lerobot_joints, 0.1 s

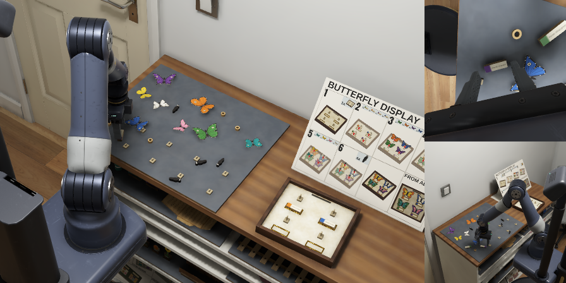R joints -30 36 102 0 41 -90, 402 200 48, 0 1 -100, 87 50 1, 55. Torso joints 527. Base. Camera -619 -777 1443, 59 37 -72, 55 -83 3
{"j1.pos": -30.1, "j2.pos": 36.5, "j3.pos": 101.8, "j4.pos": 0.5, "j5.pos": 41.3, "j6.pos": -90.2, "grip.pos": 50, "t1.pos": 526.6, "forward.pos": 0.0, "left.pos": 0.0, "turn_left.pos": 0.0}

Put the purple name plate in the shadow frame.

{"j1.pos": -30.0, "j2.pos": 36.5, "j3.pos": 102.0, "j4.pos": 0.5, "j5.pos": 41.2, "j6.pos": -90.2, "grip.pos": 50, "t1.pos": 526.6, "forward.pos": 0.0, "left.pos": 0.0, "turn_left.pos": 0.0}
